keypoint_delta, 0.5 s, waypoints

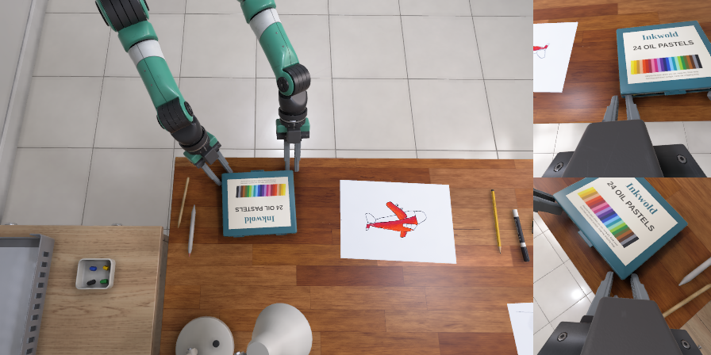R -114 934 275, 34 89 -30, -67 0 -74, 32. L 72 924 297, 3 80 -59, -100 0 -5, 13. Base. Camera 949, 0 96 28, 100 0 0

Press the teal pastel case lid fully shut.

R500500500495501495503500504 L471474496496501504484501499 B500500500
